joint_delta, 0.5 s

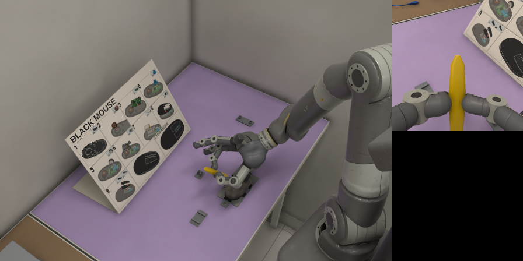R joints 35 9 12 146 63 63 -83, 457 69 141, 44 69 -57, 88 -47 11, 10, tips 0 -19 157, 30 95 176, 0 15 160, -30 94 177. Torso joints 676. Base. Camera -78 694 1220, 47 -48 -74, -72 -70 0

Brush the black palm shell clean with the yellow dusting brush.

R502485496505486509509490t500503499i500500499m500491495r500501499 B500500500
